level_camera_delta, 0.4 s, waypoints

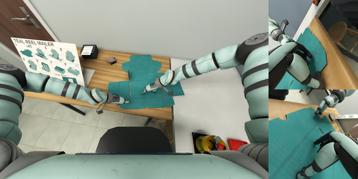R 103 568 301, -1 100 9, -100 -1 -7, 57, tips 12 -9 103, 12 85 105, 5 37 62. L -73 577 224, 18 97 19, -98 19 -3, 27, tips 13 -11 91, 13 -65 91, 5 -37 63. Base. Head 0 53. Camera 580, 0 87 50, 100 0 0

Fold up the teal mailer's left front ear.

R500511500499500500485t503509503i503501500m500500500 L510478502500500499488t501496499i500500500m500500500 B500500500
